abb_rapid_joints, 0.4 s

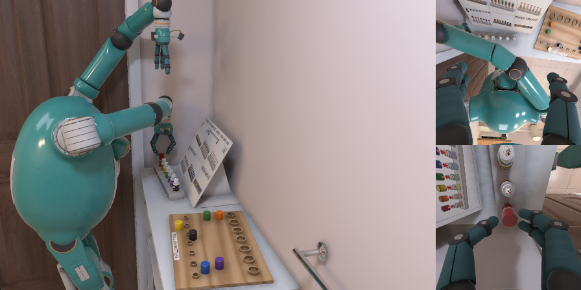R joints 109 -11 -79 41 -79 86 73, 379 241 103, -6 0 -100, -100 -1 6, 32, tips 0 -25 145, 12 24 147, -12 24 147. L joints 148 37 -84 62 -42 114 -24, 339 -4 529, 0 0 -100, 0 -100 0, 126, tips 0 75 145, 12 -74 147, -12 -74 147. Torso joints 486. Base. Camera 30 -1487 723, 32 89 -32, 94 -33 3
T_ROB_R: MoveAbsJ [108.8,-11.4,-78.6,40.9,-78.7,86.2,72.6], vmax, fine, tool0;
T_ROB_R: g_MoveTo 32.1;
T_ROB_R: Set_thumb [0.0,-25.1,145.0];
T_ROB_R: Set_index [11.5,24.2,146.7];
T_ROB_R: Set_middle [-11.5,24.0,146.5];
T_ROB_L: MoveAbsJ [148.0,36.7,-84.0,61.7,-41.9,113.9,-23.8], vmax, fine, tool0;
T_ROB_L: g_MoveTo 126.1;
T_ROB_L: Set_thumb [0.0,75.1,145.4];
T_ROB_L: Set_index [11.5,-74.1,146.5];
T_ROB_L: Set_middle [-11.5,-74.1,146.5];
Set_torso [486.1];
Set_base [0.0,0.0,0.0];

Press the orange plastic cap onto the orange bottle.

T_ROB_R: MoveAbsJ [105.1,8.6,-79.4,70.9,-79.3,85.5,77.7], vmax, fine, tool0;
T_ROB_R: g_MoveTo 34.3;
T_ROB_R: Set_thumb [0.0,-25.9,145.7];
T_ROB_R: Set_index [11.5,25.5,146.7];
T_ROB_R: Set_middle [-11.5,25.8,146.5];
T_ROB_L: MoveAbsJ [147.9,36.7,-84.0,61.8,-41.9,113.8,-23.8], vmax, fine, tool0;
Set_base [-0.2,-0.2,0.0];
